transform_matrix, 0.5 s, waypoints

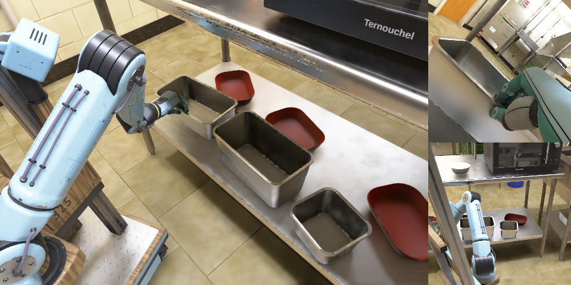R 300 605 136, 17 51 -85, 9 85 52, 0, tips 17 42 124, 22 55 127, 5 53 125, -12 51 122, -27 49 109. Camera 871 -132 866, -36 61 -71, 90 42 -10
matrix: -0.982 0.086 0.168 0.300 0.161 0.847 0.507 0.605 -0.099 0.525 -0.846 0.136; gripper: 0.000; thumb: 0.017 0.042 0.124; index: 0.022 0.055 0.127; middle: 0.005 0.053 0.125; ring: -0.012 0.051 0.122; little: -0.027 0.049 0.109

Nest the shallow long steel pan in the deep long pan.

matrix: -0.982 0.069 0.175 0.300 0.154 0.829 0.537 0.605 -0.108 0.554 -0.825 0.193; thumb: 0.019 0.077 0.104; index: 0.019 0.028 0.114; middle: 0.005 0.045 0.120; ring: -0.012 0.046 0.119
